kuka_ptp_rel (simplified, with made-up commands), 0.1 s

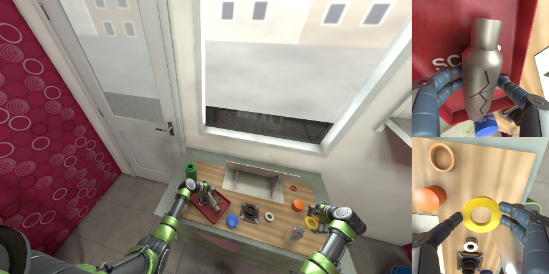R joints 47 7 92 30 -72 130, 447 -531 132, 0 1 -100, -100 -1 0, 55, tips 0 -36 145, 12 36 147, -12 37 147. L joints -10 14 65 54 -52 116, 575 22 52, 1 -29 -96, 60 -76 24, 46, tips 0 32 145, 12 -31 146, -12 -32 146. Torso joints 788. Base. Camera 118 5 982, 75 6 -66, 8 -100 0

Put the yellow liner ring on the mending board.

R: PTP_REL {A1 -0.15, A2 0.12, A3 -3.19, A4 0.18, A5 3.27, A6 -0.41}
R: GRIP(40.0)
L: GRIP(31.5)
